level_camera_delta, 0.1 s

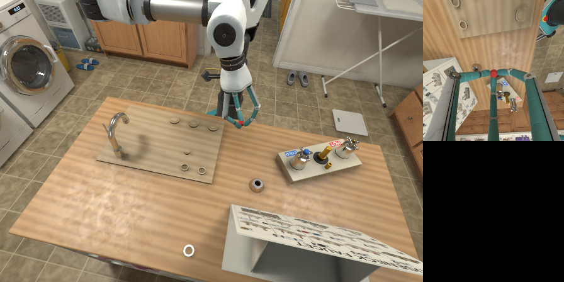R 123 497 436, 27 96 -9, 74 -15 66, 12, tips 0 -14 199, 13 8 199, -7 4 199. Base. Camera 698, 4 81 59, 100 -5 0

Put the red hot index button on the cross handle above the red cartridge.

R575500496501500508488t500510497i486489494m510495496 B500500500
